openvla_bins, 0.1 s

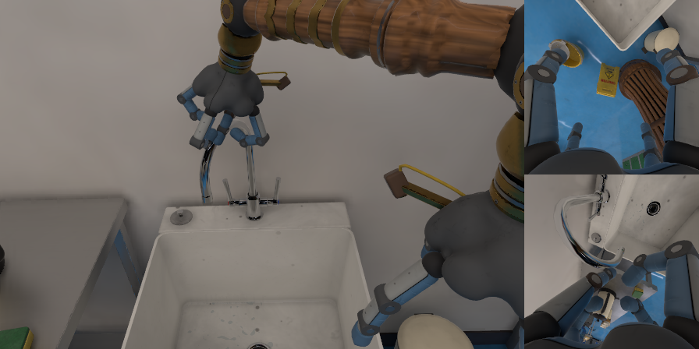R -92 -75 801, -24 65 72, -44 59 -68, 15, tips 0 -1 179, 34 0 132, 0 34 132, -34 0 132. L 218 166 407, 4 80 60, 1 -60 80, 195, tips 0 110 179, 110 0 179, 0 -110 179, -110 0 179. Camera 1641, -4 -80 -60

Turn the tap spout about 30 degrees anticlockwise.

118 126 131 129 129 124 20 128 128 128 128 128 128 128 128 128 128 128 128 128 128 128 128 128 128 255 128 128 128 128 128 128 128 128 128 128 128 128
